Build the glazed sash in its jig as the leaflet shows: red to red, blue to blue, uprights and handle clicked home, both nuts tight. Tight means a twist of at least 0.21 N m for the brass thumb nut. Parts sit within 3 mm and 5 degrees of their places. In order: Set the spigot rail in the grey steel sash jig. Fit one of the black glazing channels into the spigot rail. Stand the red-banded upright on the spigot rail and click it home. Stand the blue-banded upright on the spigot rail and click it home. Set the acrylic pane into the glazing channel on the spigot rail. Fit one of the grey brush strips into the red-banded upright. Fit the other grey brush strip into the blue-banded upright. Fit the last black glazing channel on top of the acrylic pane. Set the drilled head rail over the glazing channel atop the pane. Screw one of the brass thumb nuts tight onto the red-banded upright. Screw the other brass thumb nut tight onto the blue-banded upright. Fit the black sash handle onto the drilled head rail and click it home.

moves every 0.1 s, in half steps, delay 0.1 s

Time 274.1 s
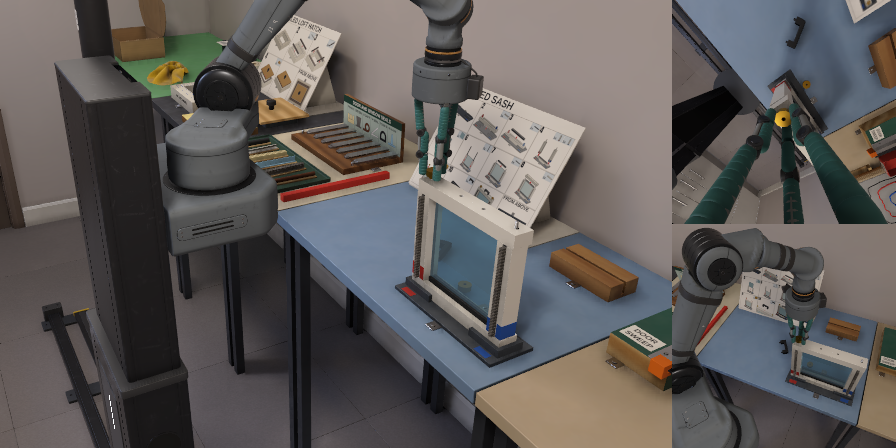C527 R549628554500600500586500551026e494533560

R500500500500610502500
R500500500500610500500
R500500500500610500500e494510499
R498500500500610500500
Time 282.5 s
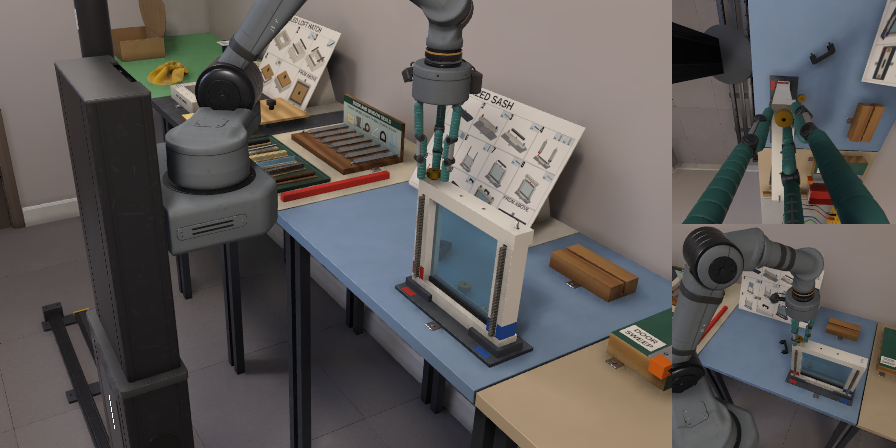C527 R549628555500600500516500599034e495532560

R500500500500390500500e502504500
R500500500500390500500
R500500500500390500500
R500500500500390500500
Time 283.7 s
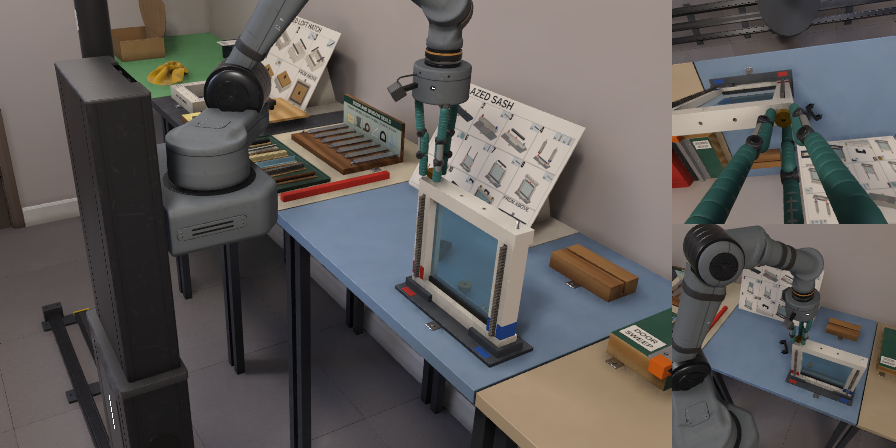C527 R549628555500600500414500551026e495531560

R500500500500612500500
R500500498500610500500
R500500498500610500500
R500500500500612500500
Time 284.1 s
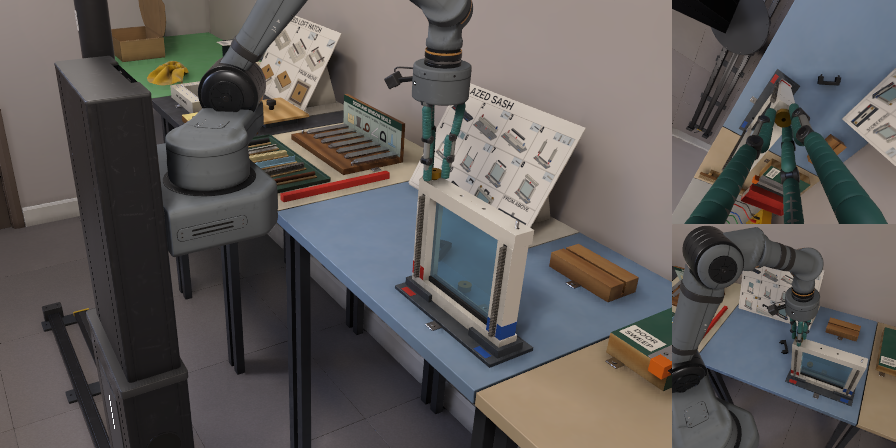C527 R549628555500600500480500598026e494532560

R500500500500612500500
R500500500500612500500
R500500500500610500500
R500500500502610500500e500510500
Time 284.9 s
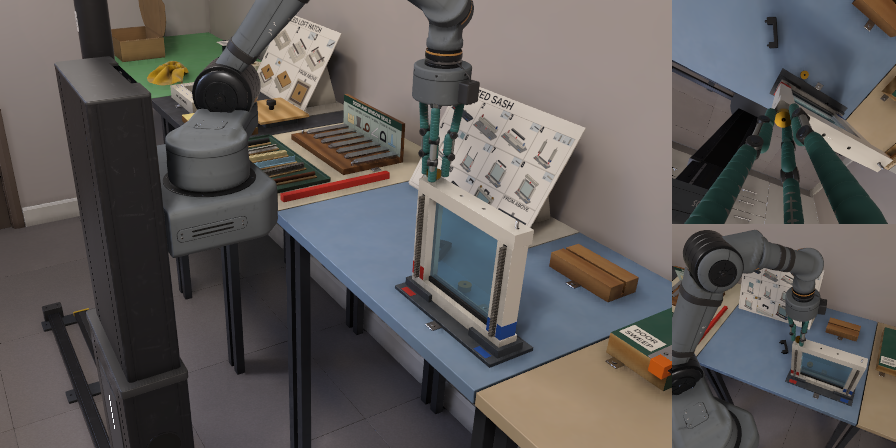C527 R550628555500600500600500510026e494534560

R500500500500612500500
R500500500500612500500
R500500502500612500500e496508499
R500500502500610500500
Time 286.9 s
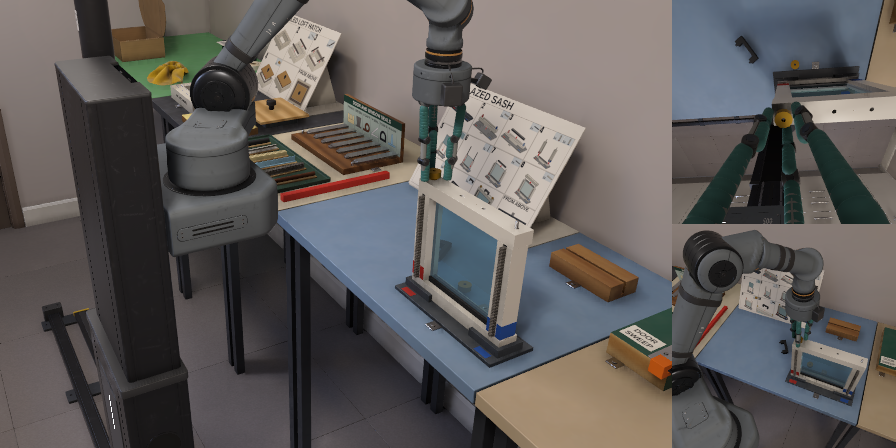C527 R550628555500600499596499472034e494534560

R500500500500388500500
R500498500500390500500e500502502
R498498500500390500500
R498500500500390500500
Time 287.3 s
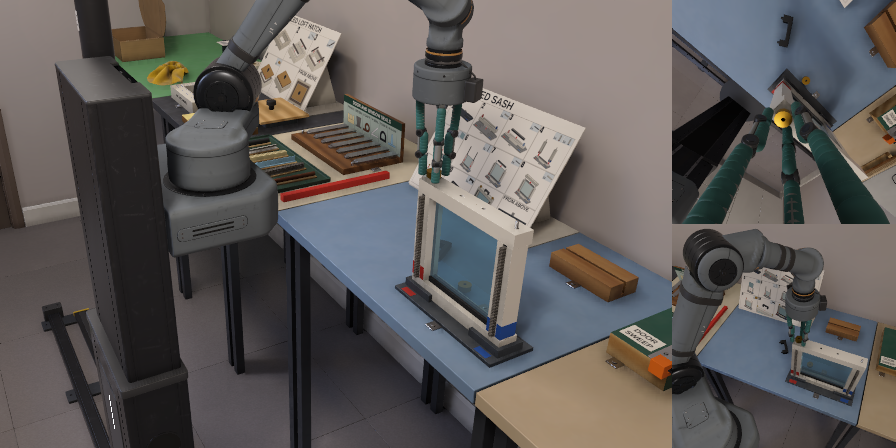C527 R550628555500600500585500553034e494533560

R502500500500390500500
R502502500500390502500
R500500500500390502500
R498500500500388500500
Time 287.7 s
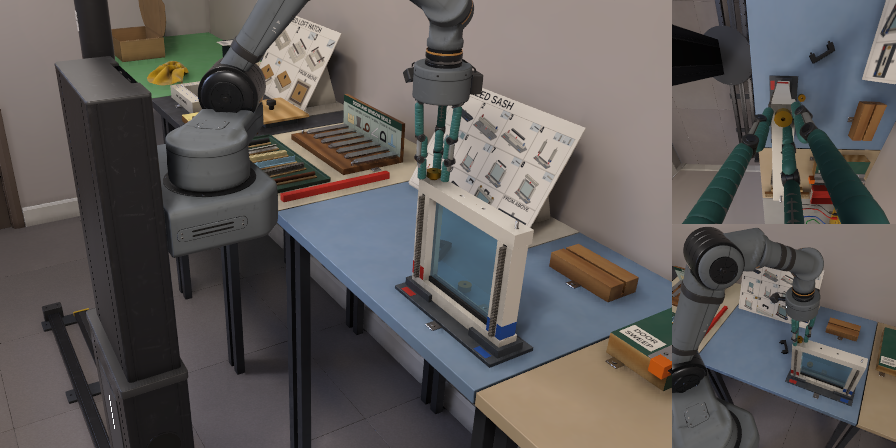C527 R550628555500600500519500598034e495532560

R500498500500388500500e498502502
R500500500500390500500
R500500500500390500500
R500500500500390500500
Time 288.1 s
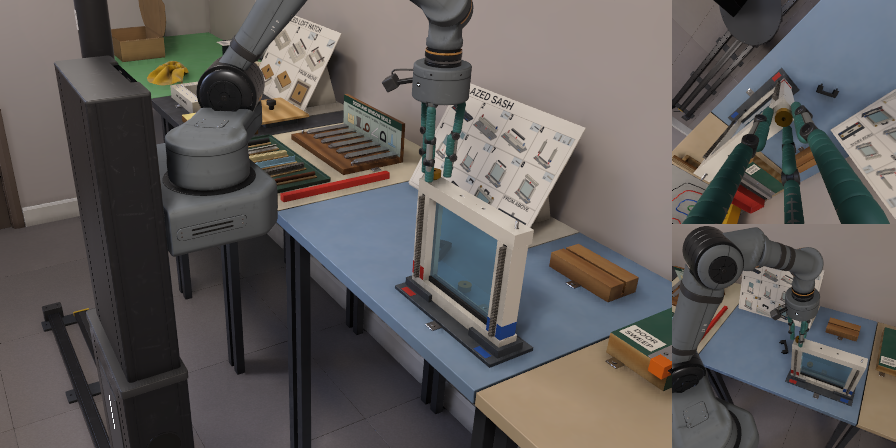C527 R549628555500600500440500580034e495532560

R502500500500390500500
R500500500500390500500
R498500500500404500488
R500500500500480500500
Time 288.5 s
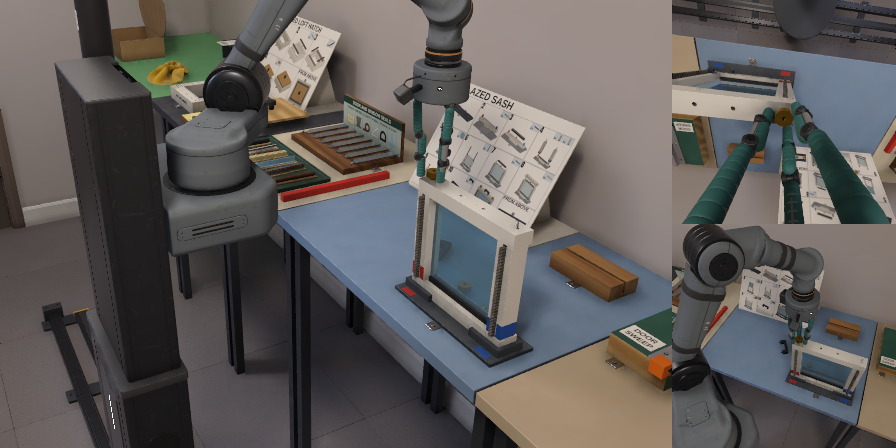C527 R550628555501600500401501511034e495531560

R500500500500564502500
R500500500500604502500
R500500500500612500500
R500500500500612500500e491510502
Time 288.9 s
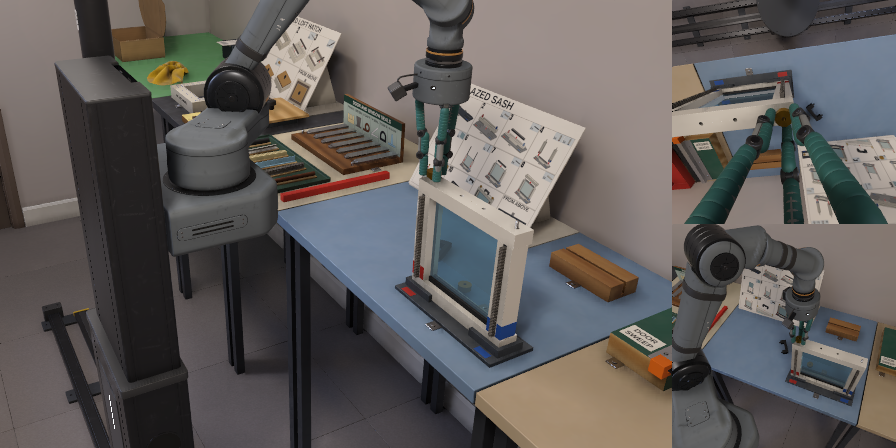C527 R550628555500600500415500552026e495531560

R500500500500610500500
R500500500500610500500
R500500500500612500500
R500500500500612500500
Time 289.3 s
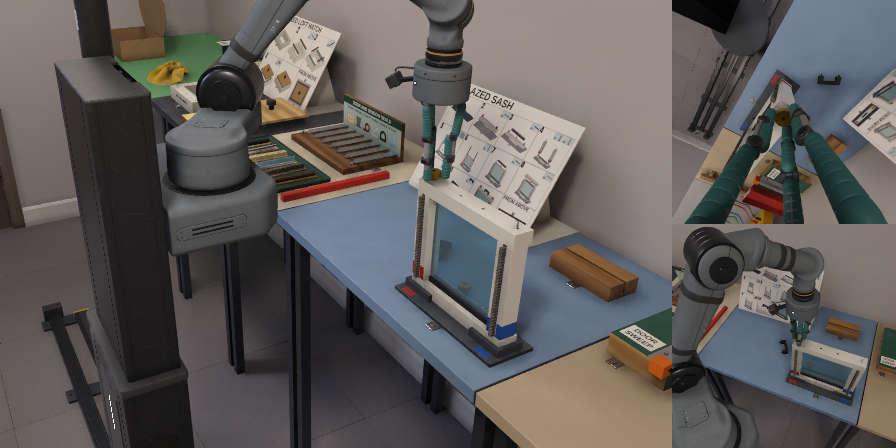C527 R550628555500600500481500598026e495532560

R500500500500610500500
R500500500500610500500
R500500500500610500500
R500500500500610500500
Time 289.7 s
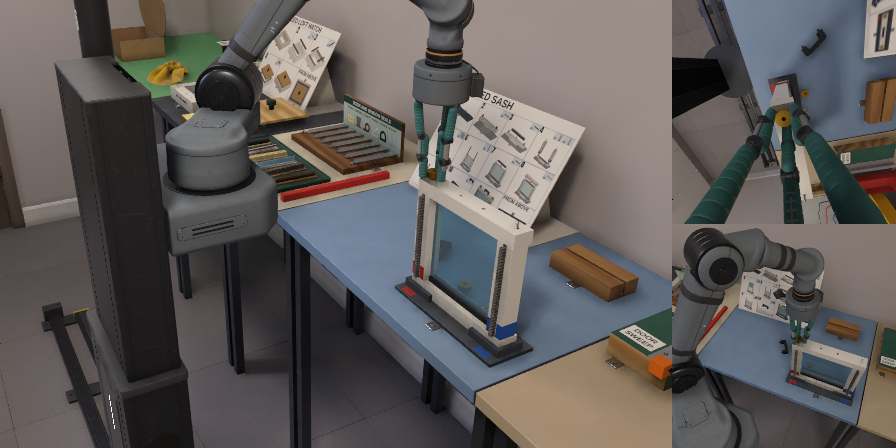C527 R550628555500600500560500580026e495533560

R500500500500612500500
R500500500500612500500
R500500500500610500500
R500500502500610500500
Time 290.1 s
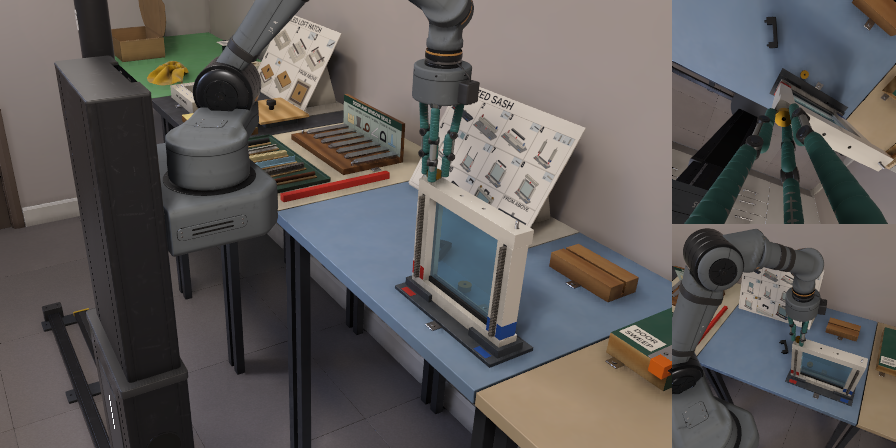C527 R549628555500600500600500509026e494533560

R502500502500612500500
R502500500500612500500
R500500500500610500500
R500500500500610500500
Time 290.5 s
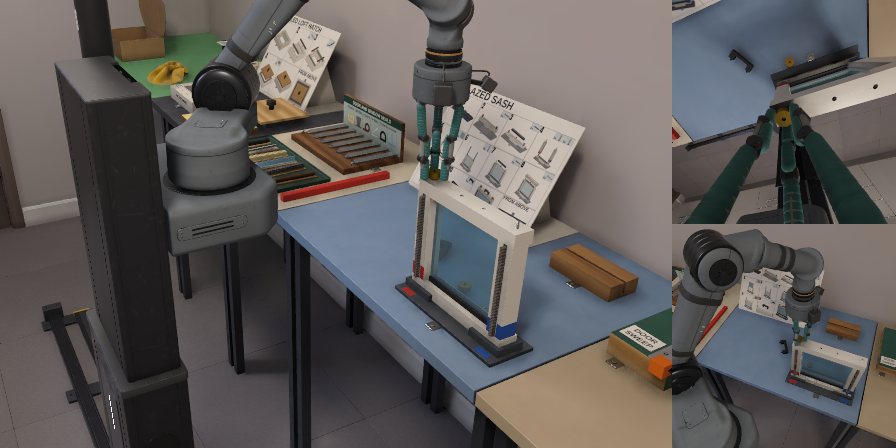C527 R550628555500600500574500433026e494533560

R500500500500610500500
R500500500500612500500e492516499
R500500500500604500500
R500500500500564500500
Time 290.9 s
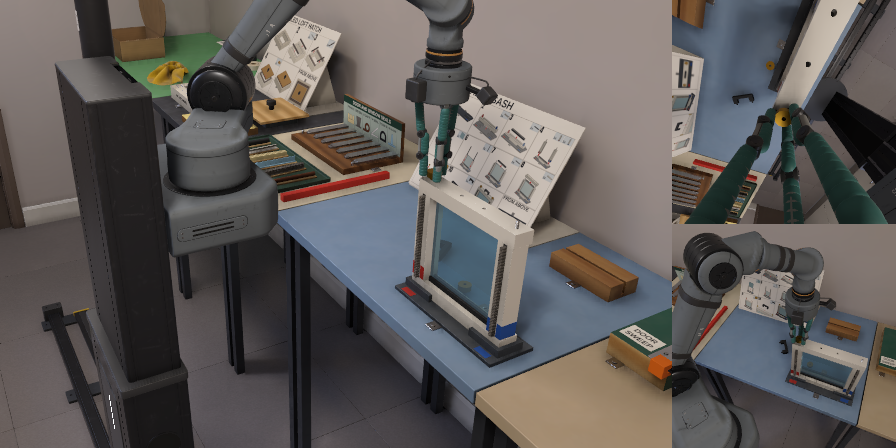C527 R549628555500600500501500400026e494535560

R502500498500522500500
hold
hold
R500500498500454500510
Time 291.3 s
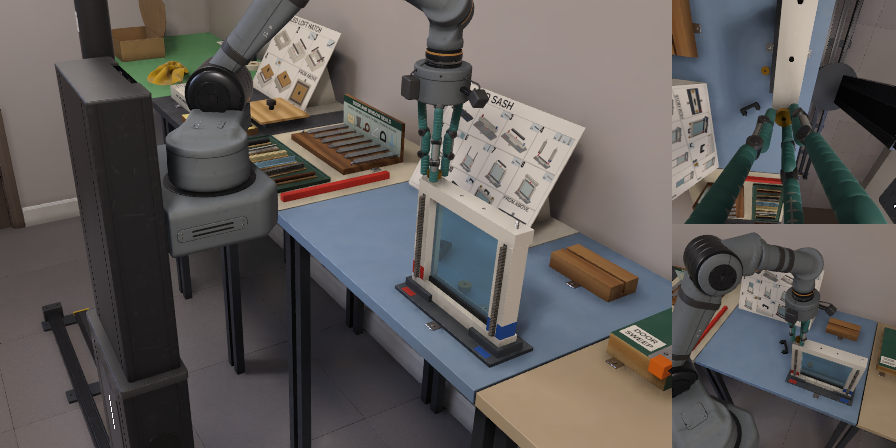C527 R550628555500600500482500402026e494536560

R500500498500408500508
R500500500500390500500
R500500502500388500500
R500500502500390500500
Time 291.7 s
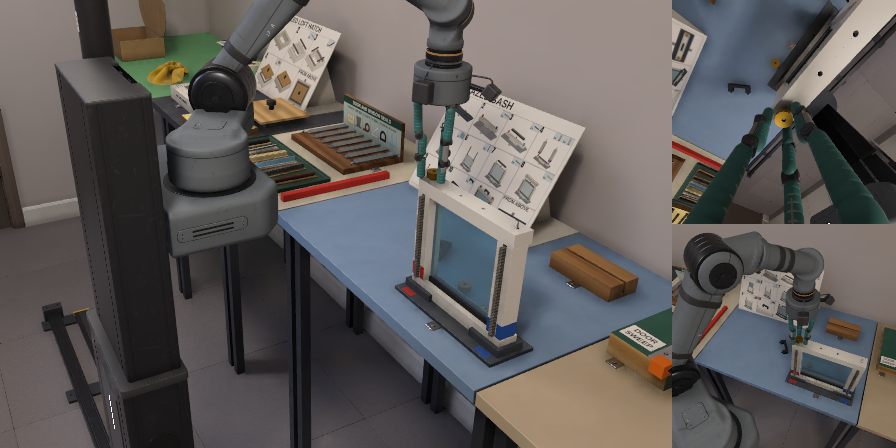C527 R550628555500600500545500411034e494535560

R500500500500390500500
R500500500502390500500
R500500500502390500500
R500500500500388500500
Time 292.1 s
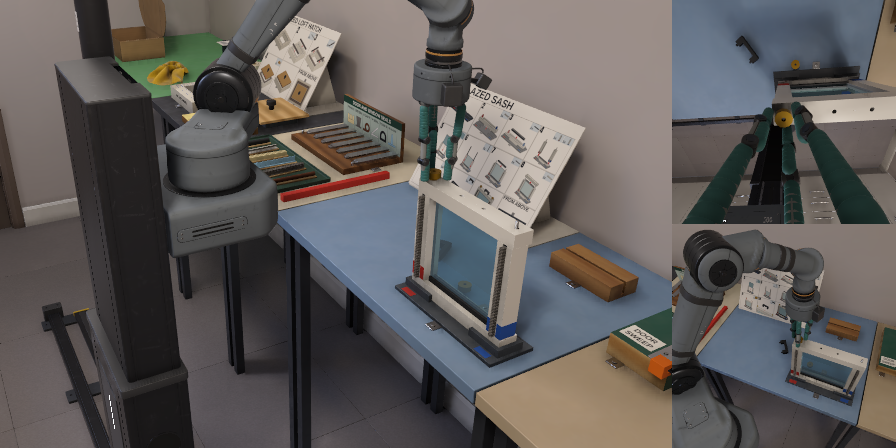C527 R550628555500600500596500473034e494534560

R500500500500388500500
R500500502500390500500
R500500500500390500500
R498500500500390500500e498506502
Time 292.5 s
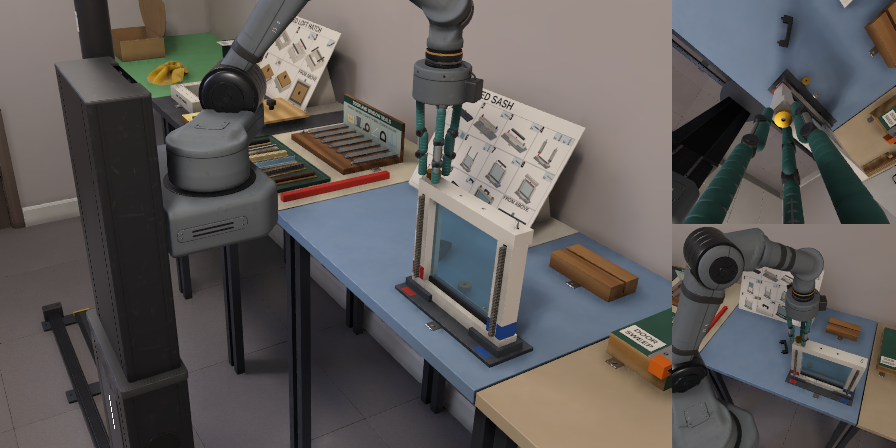C527 R550628555500600500585500553034e495532560

R500500498500390500500
R498500500500390500500
R500500500500388500500
R502500500500388500500
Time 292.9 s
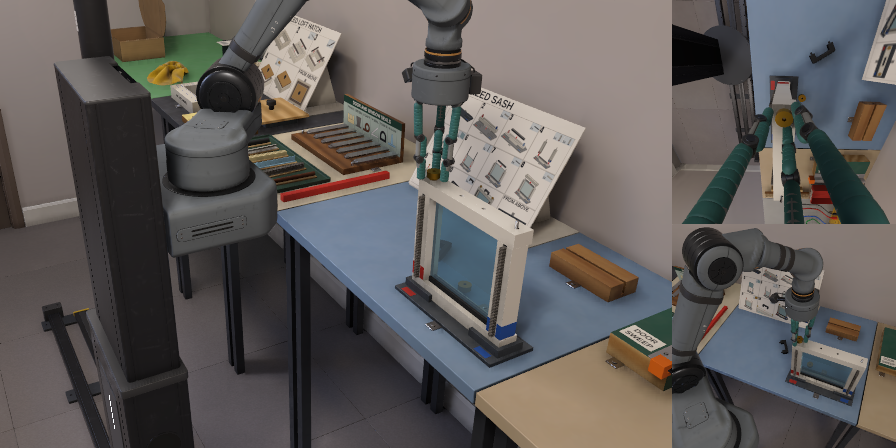C527 R549628555500600500518500598034e494532560

R500500500500390500500
R500500500500390500500
R500500500500390502500e504502501
R500500500500390502500
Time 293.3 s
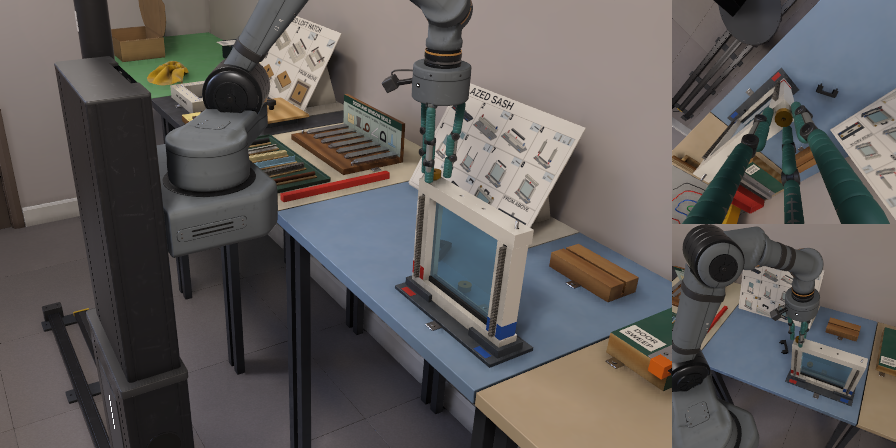C527 R550628555500600500440500580034e495531560

R500500500500390500500
R500500500500390500500
R500502498500404500488
R500500500500480500500
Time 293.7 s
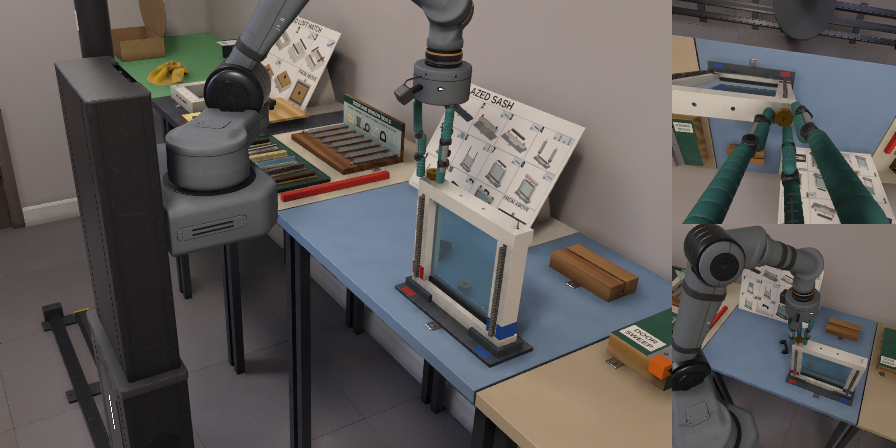C527 R550628555500600500401500511034e495531560

R500500500500564500500
R500500500500604500500
R500500500500612500500e498510502
R500500500500612500500
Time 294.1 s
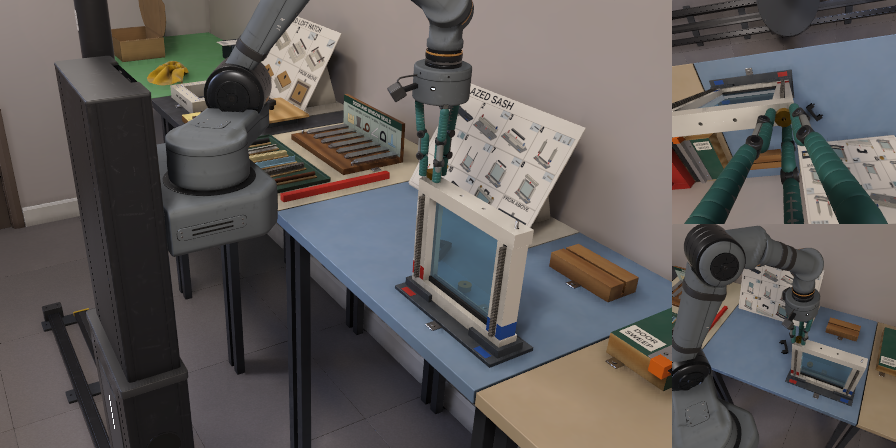C527 R550629555500600500415500552026e496531560

R500500500500612500500
R500500500500612500500
R500500500500610500500
R500500500500610500500
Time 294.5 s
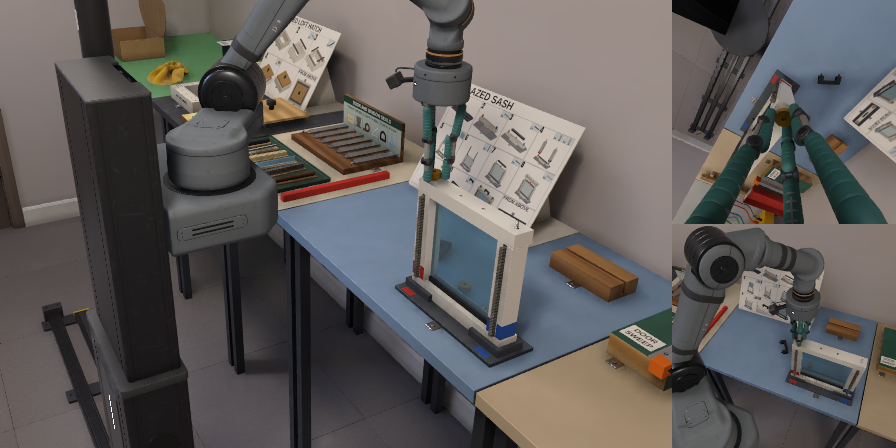C527 R550629555500600500482500598026e495532560

R500500500500610500500
R500500500500612500500
R500500500500612500500e496508501
R500500500500610500500
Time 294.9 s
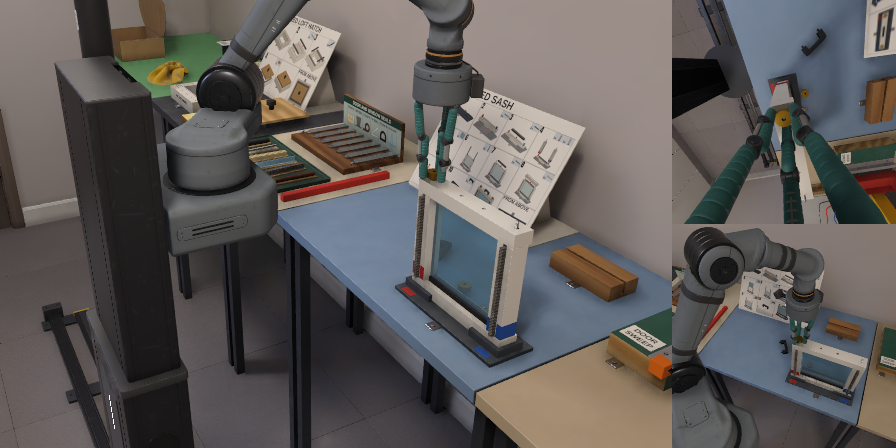C527 R550629555500600500561500580026e495532560

R500500502500610500500
R500500500500612500500
R500500500500612500500
R500500500500610500500
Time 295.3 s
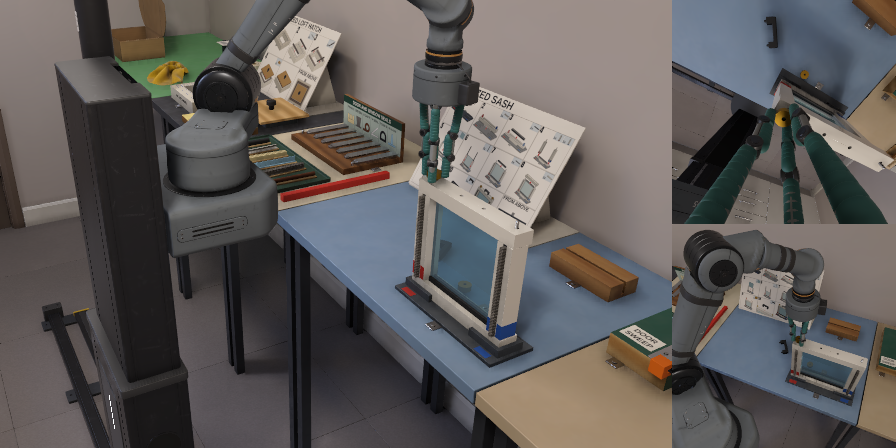C527 R549629555500600500600500509026e494534560

R500500502500610500500
R500500500500612500500
R500500500500612500500
R500500500500612500500e498512498
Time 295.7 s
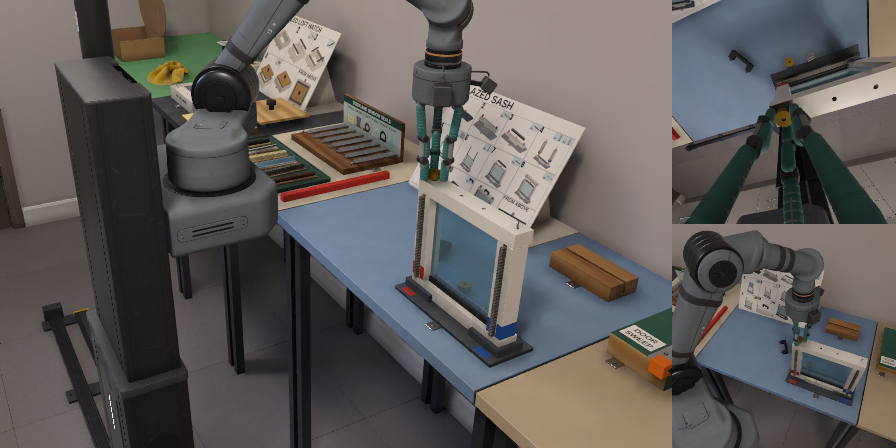C527 R549629555500600500574500432026e494534560

R502500500500610500500
R500500500500610500500
R500500500500604500500
R502500500500566500500
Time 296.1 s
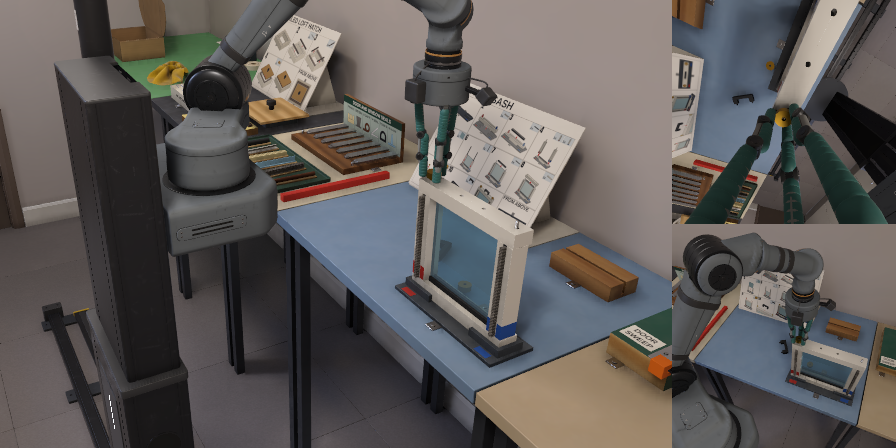C527 R549629555500600500500500400026e494535560

hold
hold
R500500498500500500500
R500500500500494500510
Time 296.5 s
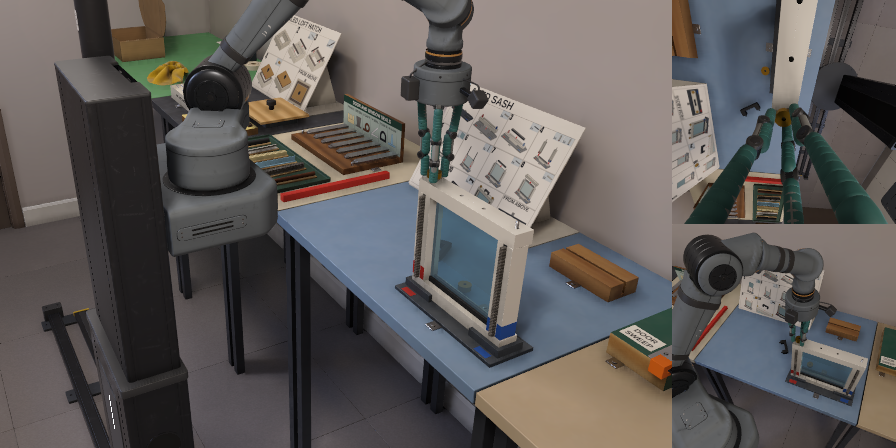C527 R549629555500600500481500402026e494536560

R500500500500458500508
R500500500500420500500
R500500500500402500500
R500500500500400500500
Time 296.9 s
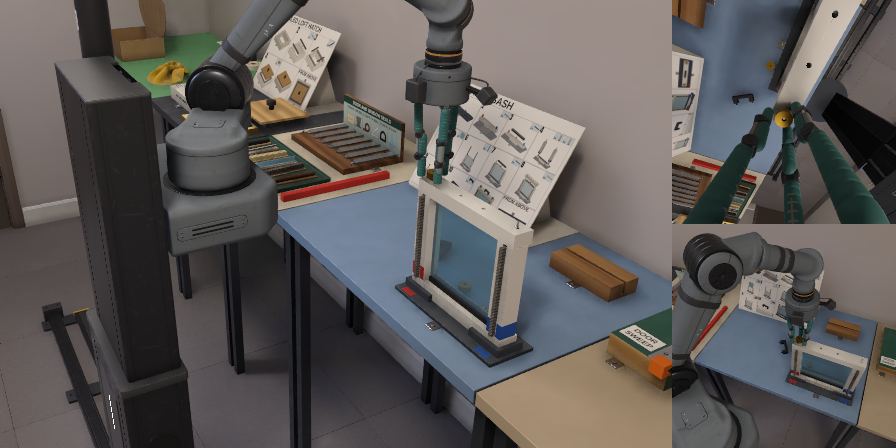C527 R549629555500600500521500402034e494535560

R500500500500400500500e498500500
R500500500500400500500
R498498500500400500500
R500500500500400500500
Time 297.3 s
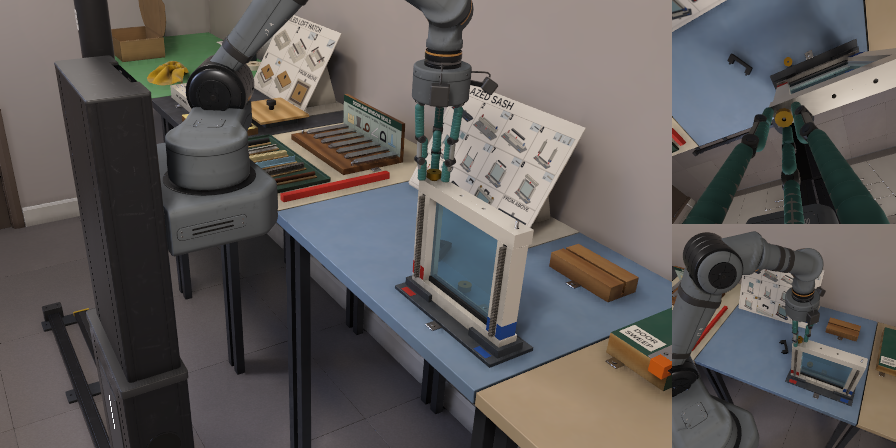C527 R549629555500600500582500443034e494535560

R500500500500400500500
R500500500500400500500
R500498500500400500500
R500500500500414500488e502502500
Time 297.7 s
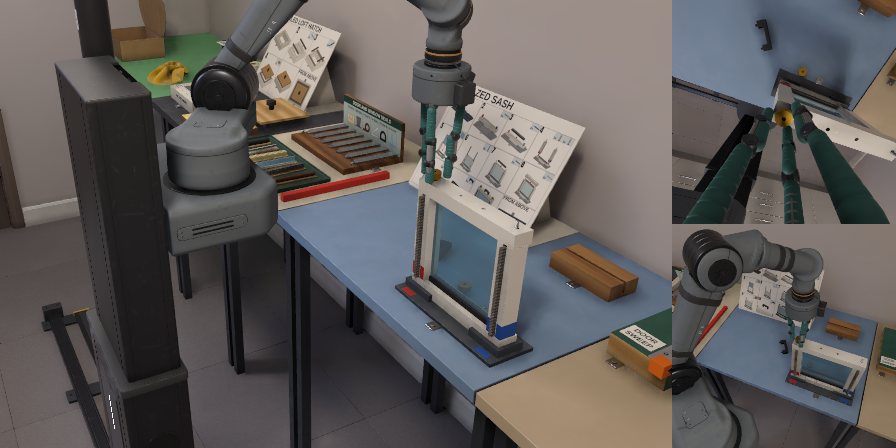C527 R549628555500600500599500514034e494533560

R500500500500482500500
R500500500500558500500
R500498500500594500500
R500500498500602500500
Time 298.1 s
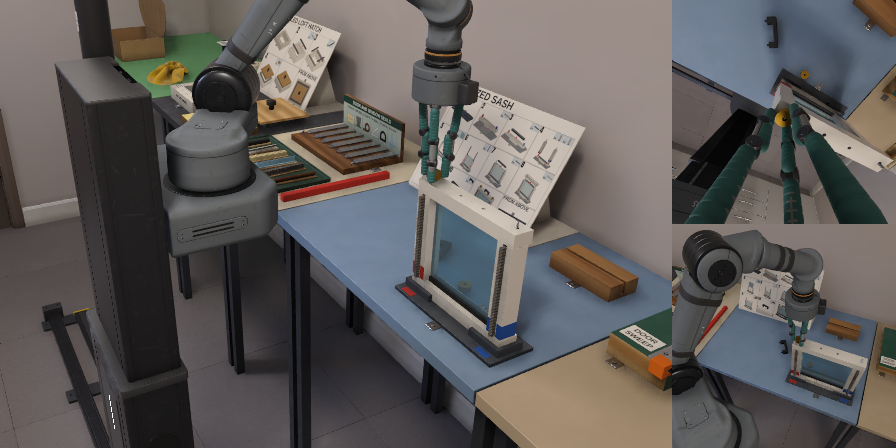C527 R549629555500600500599500511026e494534560

R500500498500602500500
R500500498500600500500
R500500500500600500500e498510498
R500500498500600500500
